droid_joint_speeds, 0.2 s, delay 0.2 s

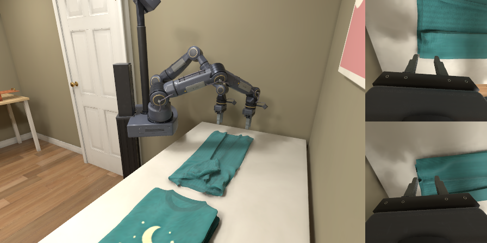R joints 1 69 15 54 -39 69 59, 629 -153 97, -5 -5 -100, -58 -81 7, 44. L joints -30 61 -6 86 -13 44 2, 471 -40 96, -4 -5 -100, -58 -81 7, 42. Torso joints 586. Base. Camera 71 -1331 580, 10 93 -34, 99 -11 -1

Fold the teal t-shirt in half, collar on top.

[-0.01, 0.23, -0.05, -0.14, -0.02, -0.13, -0.01, 0.51, 0.09, 0.21, -0.02, -0.03, -0.02, -0.22, -0.01, 0.52, 0.000, 0.000, 0.000, 0.00]
